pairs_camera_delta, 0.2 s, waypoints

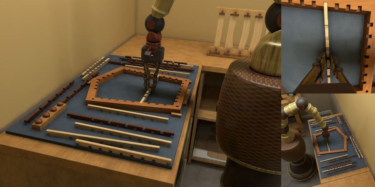R 45 -37 1237, -5 91 42, 96 15 -23, 17. Base. Camera 537, 4 -90 -42

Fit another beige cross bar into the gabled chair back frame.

position x=-3 y=-19 z=-4 rotation rx=+0.1 ry=-0.1 rz=+0.0 | base forward=+0 left=+0 turn_left=+0.0
